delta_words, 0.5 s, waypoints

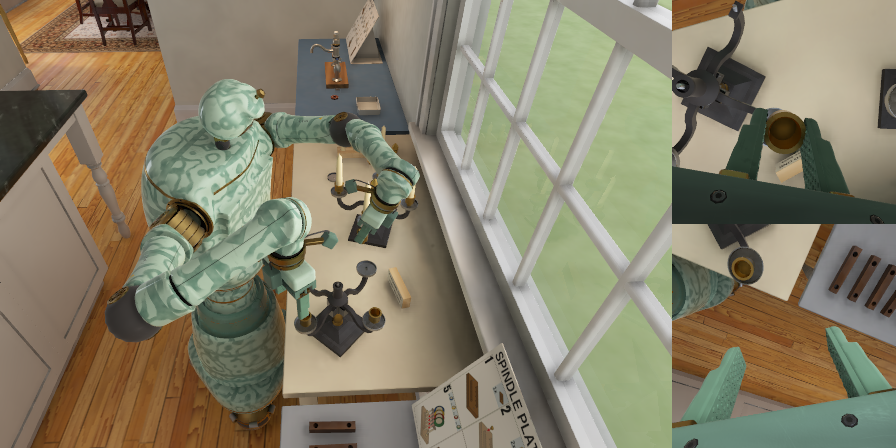R -86 686 525, 0 100 0, 63 0 -78, 69. L 70 756 786, -32 94 13, 44 3 90, 28. Base. Camera 1023, 0 68 74, 100 0 0

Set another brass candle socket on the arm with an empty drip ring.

R right 0 tipaway 0 L left 1 down 63 near 2 tipnear 1 cw 1 close 28 B500500500
